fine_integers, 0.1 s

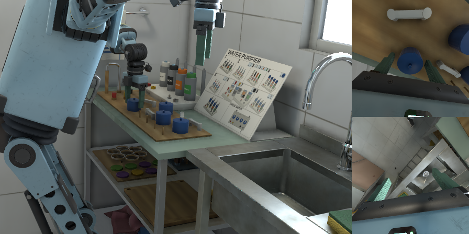R 334 -371 353, -1 0 -100, 42 91 0, 110. L 287 346 38, 1 0 -100, 45 -89 0, 80. Base. Camera -36 -1508 543, 25 93 -28, 97 -24 6
33380,-37080,35281,-6782,-30621,20,11000,28652,34577,3836,-30552,-7310,-147,7993,0,0,0

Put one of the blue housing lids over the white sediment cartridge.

33368,-37080,35281,-6782,-30623,22,11000,28664,34559,3826,-30557,-7311,-150,3993,0,-1,1
